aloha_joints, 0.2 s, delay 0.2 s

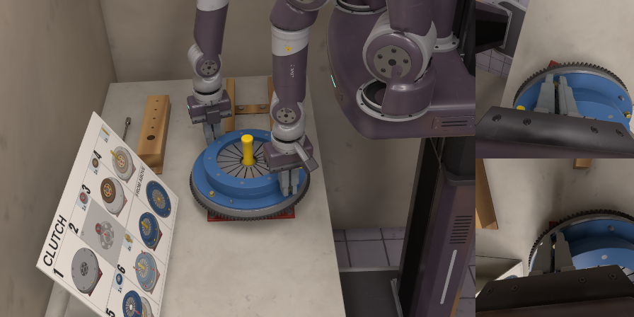R joints -18 47 38 82 -1 13 -86, 416 -75 89, 0 0 -100, -97 -26 0, 9. L joints -23 1 97 79 15 2 -66, 243 107 90, 0 -1 -100, 96 27 -1, 9. Torso joints 858. Base. Camera 298 1097 1023, 4 -76 -65, -100 0 -6
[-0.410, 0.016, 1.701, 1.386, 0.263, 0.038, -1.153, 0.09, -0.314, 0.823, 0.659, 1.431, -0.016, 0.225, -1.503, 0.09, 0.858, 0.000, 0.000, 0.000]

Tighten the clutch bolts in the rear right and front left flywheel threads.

[-0.425, 0.028, 1.679, 1.426, 0.470, 0.001, -0.920, 0.25, -0.315, 0.829, 0.648, 1.428, -0.027, 0.236, -1.921, 0.25, 0.858, 0.000, 0.000, 0.000]
